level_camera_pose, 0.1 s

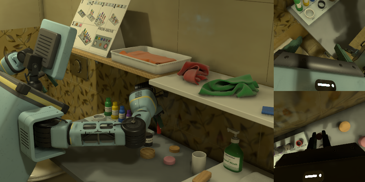R 111 736 1724, 37 90 22, 51 0 -86, 19. L -455 626 1953, 59 79 -17, -28 0 -96, 110. Base. Camera 832, 0 31 95, 100 0 0
R528684681537590522551500414019 L386657738559579483472500404110 B500500500

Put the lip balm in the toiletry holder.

R522684688535590525558500418013
